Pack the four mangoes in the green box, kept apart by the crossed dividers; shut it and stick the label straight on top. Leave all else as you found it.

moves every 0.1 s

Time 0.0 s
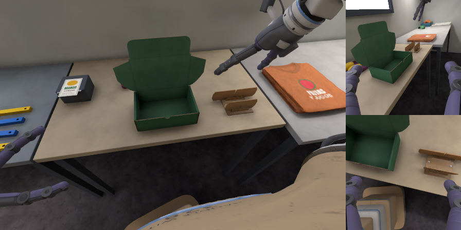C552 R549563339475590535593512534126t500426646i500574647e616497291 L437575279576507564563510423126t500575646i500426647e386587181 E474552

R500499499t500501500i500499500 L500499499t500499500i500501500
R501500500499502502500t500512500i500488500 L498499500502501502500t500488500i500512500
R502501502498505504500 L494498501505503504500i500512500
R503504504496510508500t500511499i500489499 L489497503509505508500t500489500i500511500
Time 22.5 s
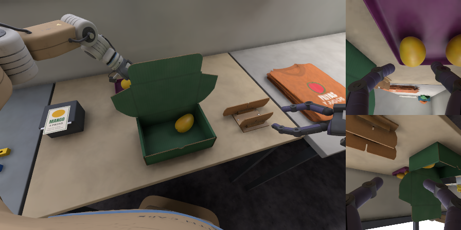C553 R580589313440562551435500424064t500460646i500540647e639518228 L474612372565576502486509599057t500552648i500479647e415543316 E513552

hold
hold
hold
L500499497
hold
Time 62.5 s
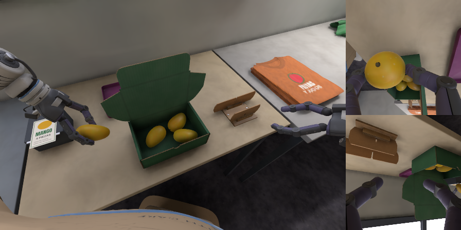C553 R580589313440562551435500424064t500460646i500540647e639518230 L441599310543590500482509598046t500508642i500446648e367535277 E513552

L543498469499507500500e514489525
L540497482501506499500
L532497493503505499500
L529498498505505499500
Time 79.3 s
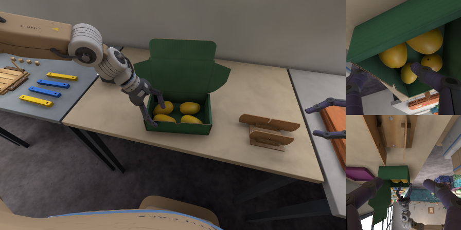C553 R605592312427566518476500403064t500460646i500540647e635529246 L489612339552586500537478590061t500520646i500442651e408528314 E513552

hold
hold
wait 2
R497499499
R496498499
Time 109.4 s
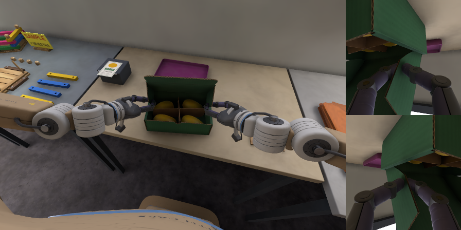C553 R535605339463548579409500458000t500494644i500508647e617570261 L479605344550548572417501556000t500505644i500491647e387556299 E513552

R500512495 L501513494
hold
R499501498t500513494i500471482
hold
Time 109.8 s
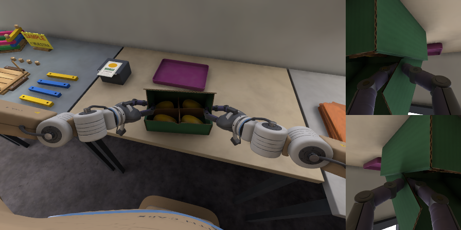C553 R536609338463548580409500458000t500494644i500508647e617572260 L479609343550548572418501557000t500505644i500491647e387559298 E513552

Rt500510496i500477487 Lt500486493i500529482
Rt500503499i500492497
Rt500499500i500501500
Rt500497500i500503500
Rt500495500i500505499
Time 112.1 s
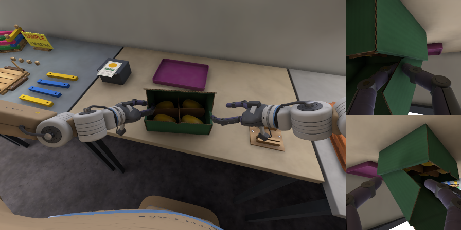C553 R545601330446562557426497433068t500457646i500542647e627555257 L479609343550548572418501557000t500505644i500491647e387559298 E513552

R517448499491492501500
R508446504491493502500
R497446510491493502500
R487448514491493502500e479464527
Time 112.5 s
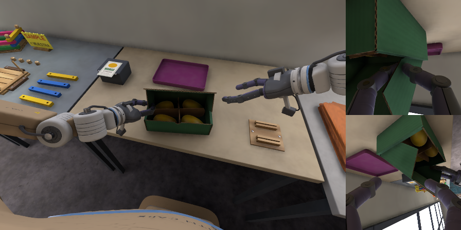C553 R547579332439567543433486427068t500457646i500542647e627540260 L479609343550548572418501557000t500505644i500491647e387559298 E513552

R475457517491492502500e469467533
R465469518491492502500e461472535
R457489515491493502500
R453506512492494502500
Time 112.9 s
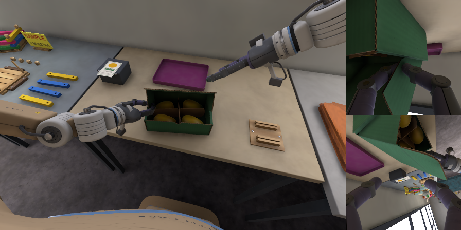C553 R531570339433570526442473423068t500457646i500542647e612528274 L479609343550548572418501557000t500505644i500491647e387559298 E513552

R453514510493494502500 Lt500488495i500531479
R457516506494494502500
R472517496498495501500
R487518486503496500500
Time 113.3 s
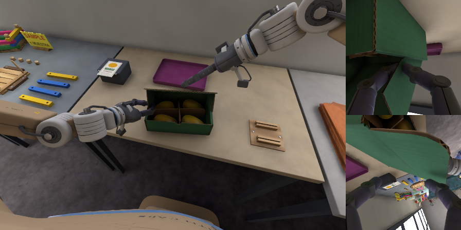C553 R516577340430570515449467420068t500457646i500542647e596530282 L479609343550548572418501557000t500505644i500491647e387559298 E513552

R496518483506497499500
R499518484507497498500
R498517489510495497500
R497516493513492496500 Li500532478
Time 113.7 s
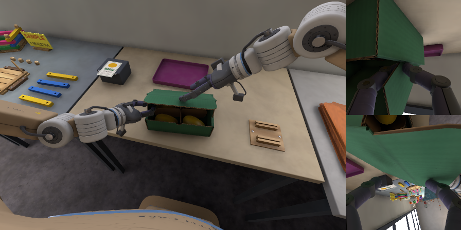C553 R514584335431569520455479413070t500457646i500543646e600536281 L479610343550549572418500557000t500506645i500492647e387559298 E513552

R498516498515492495500i500499500
R499519502516493494500
R501520506514497494500i500497500
R503519509511501495500
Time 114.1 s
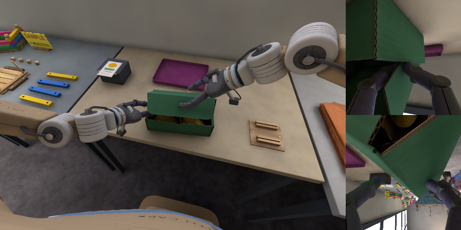C553 R513591337433569528461499408071t500457646i500544646e601539280 L479610343550549572418500557000t500506645i500492647e387559298 E513552

R503514508507503496500
R503509506504504498500i500495501
R501502499503500498500i500494501
R500496494502496499500i500493501
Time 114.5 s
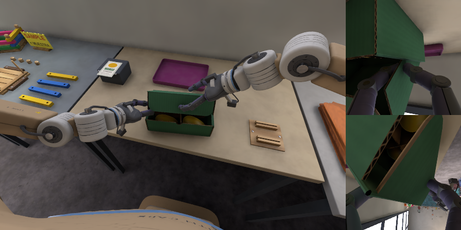C553 R513594338435569532460505408071t500457646i500544646e601541280 L479609343550548572418501557000t500506645i500492647e387559298 E513552

R500495494502497499500i500493501
R501497497501499499500
Ri500495500
Ri500495500
Lt500490496i500524485
Lt500497499i500509496
Lt500501500i500499500
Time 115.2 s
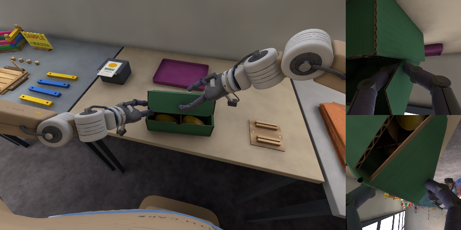C553 R513593337435570530462505407068t500457646i500542647e601540280 L479609343550548572418501557000t500507646i500492647e387559298 E513552

Lt500503500i500497500
Lt500505500i500495500
Lt500514500i500487499
Lt500515500i500489500
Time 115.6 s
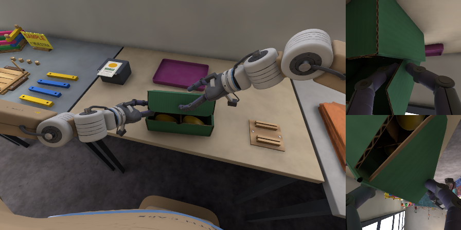C553 R513593337435570530462505407068t500457646i500542647e601541281 L479609343550548572418501557011t500514646i500486647e387559298 E513552

Ri500495499 Lt500509500i500493500
Lt500502500
hold
Lt500499500
hold
L500499498
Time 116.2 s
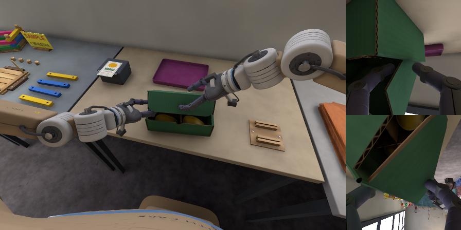C553 R513593337435570530462505407068t500457646i500542646e601541281 L479609343550548572418501557026t500522646i500479647e387559298 E513552

Ri500496500 L500498494499502501500
L499498489498506502500
L495497486497510504500
L490497485495513505500
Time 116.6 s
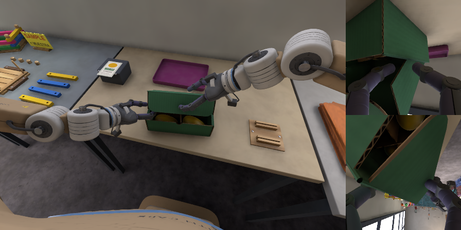C553 R513593337435570530462505407068t500457646i500542646e601541281 L478609339554552566423500564026t500522646i500479647e384554296 E513552

L485497492494514505500
L482498500494515506500
L488499509495513505500
L496499515496511504500
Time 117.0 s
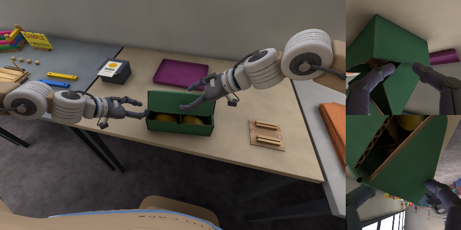C553 R513593337435570530462505408069t500457646i500542646e602541281 L472609340563561549438500579026t500522646i500479647e378544292 E513552

L500500516497508503500
L501501514498506503500
Ri500495500 L501504507
L501506501500502501500
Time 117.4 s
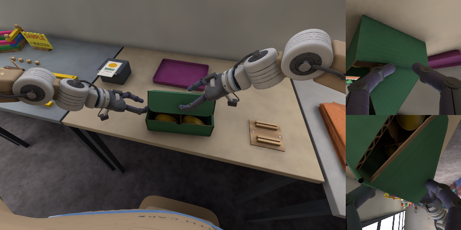C553 R513593337435570530462505408069t500457646i500543646e601541280 L472611344564564542445500583026t500522646i500480647e380543295 E513552

L501505499
hold
Ri500495500
Li500497501
R502501500t500498500i500497501 Li500496501
R504506500503502499500
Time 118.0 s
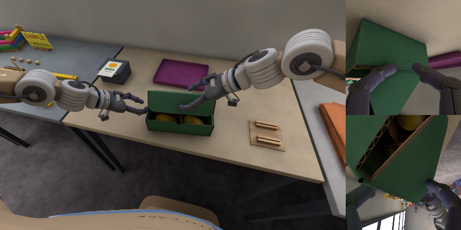C553 R513593337435570531462505408069t500457646i500543647e602541281 L472612345564564542445500584024t500522646i500481646e380543295 E513552

R505512499505503498500 Li500495501
R504516498507500496500
R503518498508497495500i500495500 Li500495502
R501517499509494495500i500494499 Li500494502
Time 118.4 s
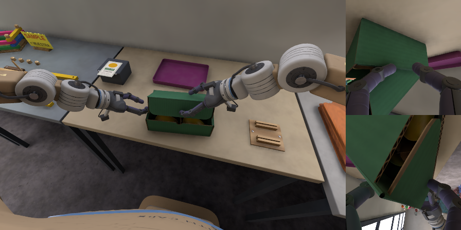C553 R514599337438570536463514408074t500456646i500545647e603544280 L472612345564564542445500584025t500522646i500481646e380543295 E513552

R498515499510492495500
R497512498509492495500t500501500i500496500 Li500494502
R498508497507493495500t500505500i500494500
R498506496506494496500t500507500i500492500 Li500493502
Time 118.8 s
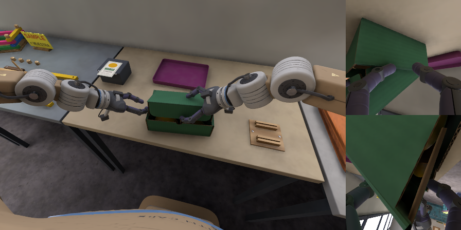C553 R513604336439570537475527407073t500455646i500544647e602546280 L472611345564564542445500584025t500522646i500480646e380543295 E513552

R497505496506494497500
R497504494503498499500t500507499
R498503493500504502500t500505500i500494500e501503499 Li500493502
R498503493498506504500t500504500i500497500
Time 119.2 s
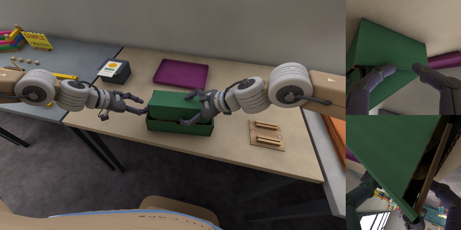C553 R512606335439569540477532408072t500455646i500543647e602547279 L472612345564564542445500584025t500522646i500480646e380543295 E513552

R498502494497506504500t500504500i500499500 L501498498i500492502
R498501494495507505500 L497492497
R498501494494508505500t500509499i500494500 L492485498502500500500
R498502494494508504500t500511499i500493499 L483485504506502502500i500499500
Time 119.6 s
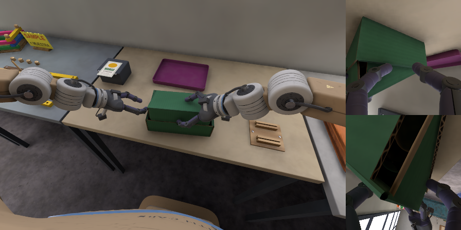C553 R511606333439567542465525410074t500453646i500543647e603549279 L470609344564564542445500584032t500522646i500474648e378542292 E513552

R498503494494506504500t500510500i500494500 L477490510511505504500i500504499e489494487
R498504496494506504500t500508500 L475496515515507506500i500505499
R498505496494506504500t500509500i500493500 L475500518516508506500i500504499
R498507496495505504500t500507500i500495500 L476502517516507506500i500503499
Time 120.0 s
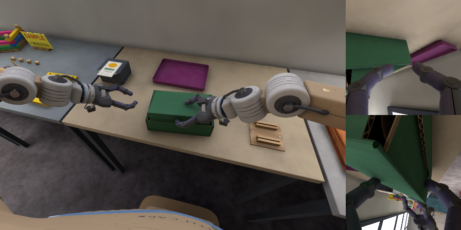C553 R510608333439567543456517412069t500455646i500541647e602552279 L460607351564560548454480586028t500522646i500477647e373541287 E513552

R498509495495504503500t500506500i500497500 L475502517517507507500
R499512496t500505500i500499500 L475502518517508507500i500501500
R500513496498501501500 L474503518517508506500
R501512496t500504500i500499500 L475503518516507506500
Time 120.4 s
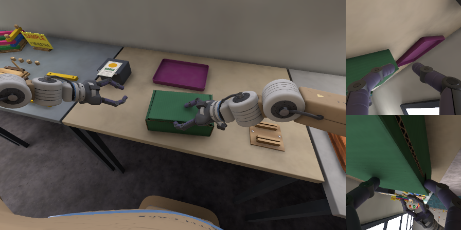C553 R510611332439566543453513413071t500454646i500541646e602555278 L449608359565553555467455583027t500522646i500479647e371543284 E513552

R501508497i500499500 L475503518517507507500
R500498498i500499500 L475502518517508507500
R500491499 L475502518517508506500
R500485499 L476502518516507506500
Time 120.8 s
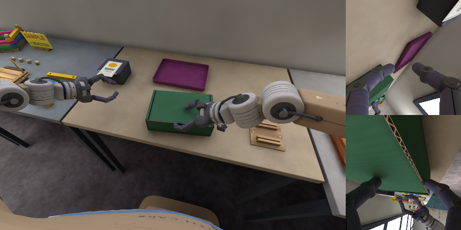C553 R510612331439567543453512413069t500457646i500542646e602555278 L439610366566547559480436574027t500522646i500479647e371545283 E513552

R501483499t500497500i500502500 L475502518517507506500
R501490498t500497500 L476501517517507506500
L475502518517507506500
R500498499 L475502519516507506500
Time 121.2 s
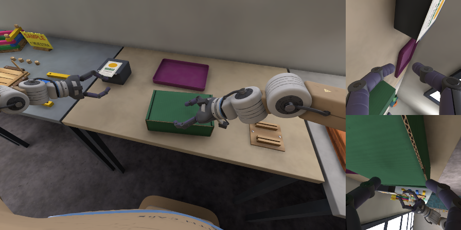C553 R510607331439567542453512413071t500456646i500543646e603552278 L428611374569538561494418557027t500522646i500479647e374549286 E513552

L476502519516507506500
L477501518516507506500
L479500516515507506500
L483500513513505505500
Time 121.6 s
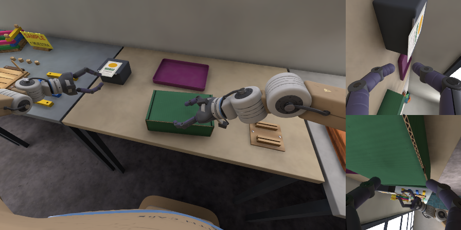C553 R510607331439567542453512413072t500456646i500544646e603552278 L417612383574529561509406534027t500522646i500479647e382560292 E513552

L487501507508503503500e530535510
L493501501504500501500e520522506
hold
L500497499
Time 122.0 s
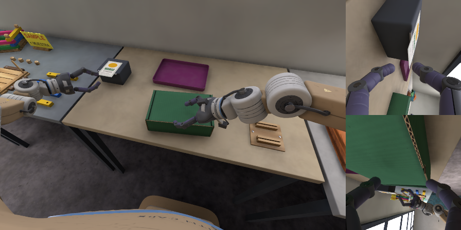C553 R510607331439567542453512413072t500456646i500544646e603552278 L414614385575527561512404527027t500522646i500479647e390569294 E513552

hold
hold
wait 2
R501498499
L502496498
